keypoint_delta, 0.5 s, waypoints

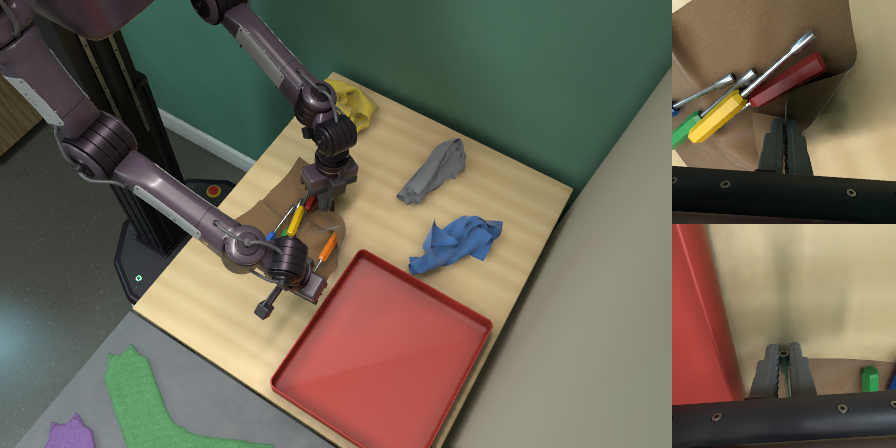R -46 1129 466, 9 99 13, -87 2 49, 9. L -1 1124 671, -9 98 -15, 88 15 45, 2. Base. Camera 1957, 2 88 48, 100 -2 0

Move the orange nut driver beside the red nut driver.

R500500500492499506509499496 L519476502498500499506502503 B500500500
